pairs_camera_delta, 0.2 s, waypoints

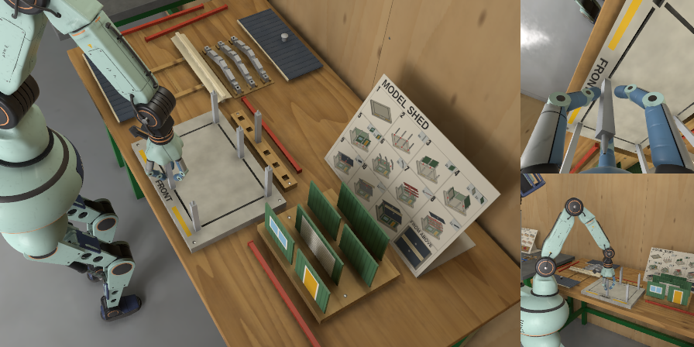R -235 -2 1422, 0 58 81, 86 -41 30, 24, tips 0 -19 146, 19 10 146, -17 10 146. Base. Camera 1218, 0 -59 -81

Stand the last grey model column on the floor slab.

position x=+0 y=+0 z=+0 rotation rx=-0.2 ry=+0.1 rz=+0.1 grip=+3 thumb thumb_x=+0 thumb_y=-3 thumb_z=+0 index index_x=+1 index_y=+0 index_z=+0 middle middle_x=-2 middle_y=+1 middle_z=+0
